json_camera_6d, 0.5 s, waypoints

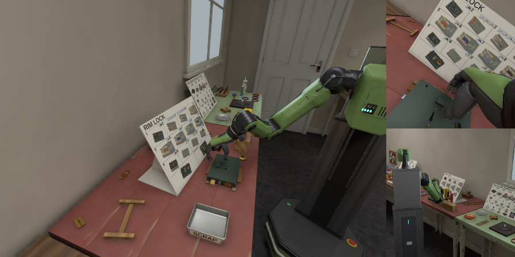R 108 139 819, 0 91 41, -94 -14 31, 43, tips 16 18 125, 24 76 126, 7 75 125, -10 41 66. Base. Camera 550, 3 -89 -45
{"arm": {"position": [0.108, 0.139, 0.819], "rotation": [-0.339, 0.390, -0.856, -0.941, -0.137, 0.310], "gripper": 0.043, "thumb": [0.016, 0.018, 0.125], "index": [0.024, 0.076, 0.126], "middle": [0.007, 0.075, 0.125], "ring": [-0.010, 0.041, 0.066]}, "base": [0.000, 0.000, 0.000]}

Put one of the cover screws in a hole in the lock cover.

{"arm": {"position": [0.108, 0.123, 0.811], "rotation": [-0.338, 0.393, -0.855, -0.941, -0.140, 0.307], "gripper": 0.043, "thumb": [0.015, 0.018, 0.125], "index": [0.024, 0.075, 0.125], "middle": [0.007, 0.075, 0.125], "ring": [-0.010, 0.041, 0.065]}, "base": [0.000, 0.000, 0.000]}
